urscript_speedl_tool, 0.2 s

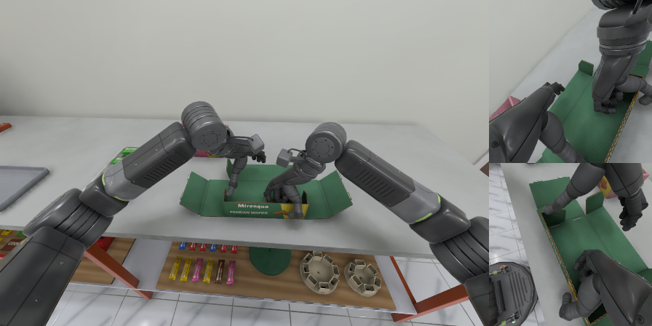R 91 426 277, 0 85 -52, -57 43 70, 31, tips 15 15 107, 16 78 108, 6 44 74, -10 40 66, -21 39 59. L 5 374 362, 8 99 -13, -54 -7 -84, 96, tips 14 35 108, 21 -128 109, 4 -128 110, -12 -128 108, -29 -121 88. Base. Head 4 28. Camera 1221, -1 66 75, 100 2 0

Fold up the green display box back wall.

speedl(in_tool([0.000, 0.000, 0.000, 0.00, 0.00, 0.00]), a=5) # right
rq_move(177) # right
set_thumb([0.000, 0.000, 0.000]) # right
set_index([0.000, 0.005, -0.001]) # right
set_middle([0.000, 0.000, 0.000]) # right
set_ring([0.000, 0.000, 0.000]) # right
set_little([0.000, 0.000, 0.000]) # right
speedl(in_tool([-0.031, -0.036, -0.033, -0.12, 0.13, -0.38]), a=5) # left
rq_move(0) # left
set_thumb([0.001, 0.003, -0.005]) # left
set_index([0.000, -0.005, -0.005]) # left
set_middle([0.000, 0.000, 0.000]) # left
set_ring([0.000, -0.008, -0.007]) # left
set_little([-0.003, -0.012, -0.013]) # left
set_base([0.000, 0.000, 0.00])
set_head([0.00, 0.00])
